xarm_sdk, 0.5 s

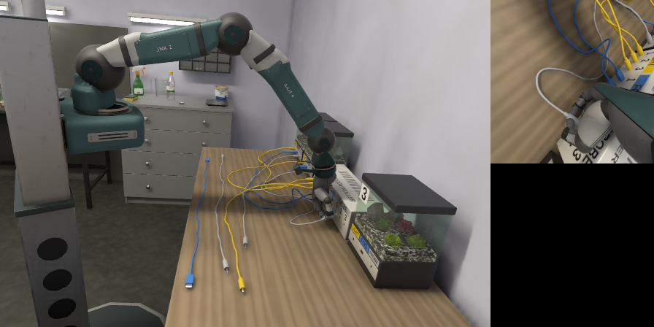R 576 -365 28, -7 -66 -75, 46 64 -61, 1, tips 17 34 107, 20 55 107, 6 45 61. Base. Camera -91 -897 491, 53 77 -35, 84 -54 8
arm.set_servo_cartesian([576.3, -365.3, 28.3, -140.9, 14.9, 156.0])
arm.set_gripper_position(9)
arm.move_thumb(17.4, 34.3, 107.1)
arm.move_index(19.7, 55.2, 106.9)
arm.move_middle(6.4, 45.4, 61.1)
base.move(0.0, 0.0, 0.0)

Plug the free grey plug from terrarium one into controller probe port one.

arm.set_servo_cartesian([575.5, -366.4, 24.7, -142.7, 11.0, 150.6])
arm.set_gripper_position(0)
arm.move_thumb(18.8, 44.1, 103.1)
arm.move_index(21.6, 43.8, 98.3)
arm.move_middle(6.4, 44.7, 61.9)
base.move(-0.1, 0.0, 0.0)
